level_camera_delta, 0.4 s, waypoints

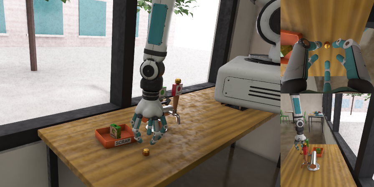R 53 385 753, 1 100 0, -19 0 -98, 58, tips 0 -37 146, 35 -11 146, 22 30 146, -21 30 146, -35 -12 146. Base. Camera 464, 2 28 96, 100 -7 0

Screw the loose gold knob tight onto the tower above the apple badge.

R500522498500495501500t500500500i500500500m500500500r500501500l500500500 B500500500
